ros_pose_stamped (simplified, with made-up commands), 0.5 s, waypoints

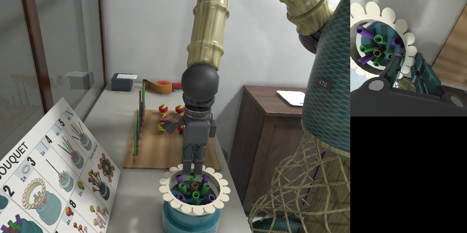R 615 100 916, -1 -1 -100, -13 -99 1, 24. Base. Camera 778 611 1324, -18 -87 -45, -98 17 6
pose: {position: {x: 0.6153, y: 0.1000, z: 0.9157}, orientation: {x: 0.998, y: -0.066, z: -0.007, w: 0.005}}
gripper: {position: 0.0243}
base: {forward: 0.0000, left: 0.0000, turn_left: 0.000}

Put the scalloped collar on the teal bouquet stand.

pose: {position: {x: 0.6154, y: 0.0993, z: 0.8918}, orientation: {x: 0.998, y: -0.066, z: -0.006, w: 0.004}}
gripper: {position: 0.0098}
